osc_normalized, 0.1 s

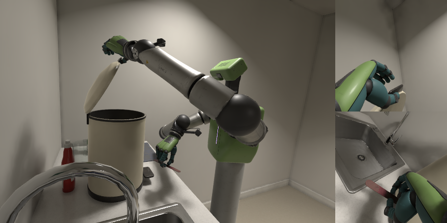R 371 172 129, 7 5 -100, 67 74 8, 5, tips 18 32 107, 18 59 108, 6 44 67, -10 41 59, -22 41 54. L 599 135 591, 37 -83 -43, -61 13 -78, 34, tips 15 -22 124, 21 -71 125, 4 -71 125, -12 -72 122, -27 -74 109. Camera 416 863 496, -5 -98 -17, -100 4 7

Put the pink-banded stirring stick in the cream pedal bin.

[0.007, -0.035, 0.148, 0.037, -0.037, -0.029, 1.00, 0.000, 0.000, 0.000, 0.000, 0.000, 0.000, 0.000, 0.000, 0.000, 0.000, 0.000, 0.000, 0.000, 0.000, 0.000, 0.000, 0.000, 0.000, 0.000, 0.000, 0.000, 0.31, 0.000, 0.000, 0.000, 0.000, 0.000, 0.000, 0.000, 0.000, 0.000, 0.000, 0.000, 0.000, 0.000, 0.000, 0.000]
